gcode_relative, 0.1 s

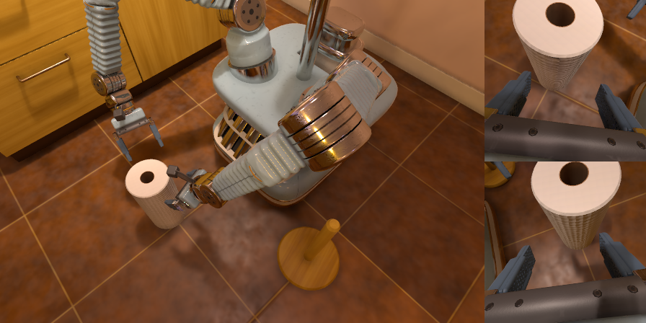R 494 -176 266, 12 64 -75, 98 -19 0, 94. L 491 13 263, 20 -63 -75, -95 -30 0, 94. Camera 601 405 1018, -35 -39 -85, -74 67 0

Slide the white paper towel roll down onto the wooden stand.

T1 G91 G1 X5.2 Y4.3 Z-4.0
T2 G91 G1 X4.5 Y-2.1 Z-4.6 A0.0 B0.0 C0.3 S94.0
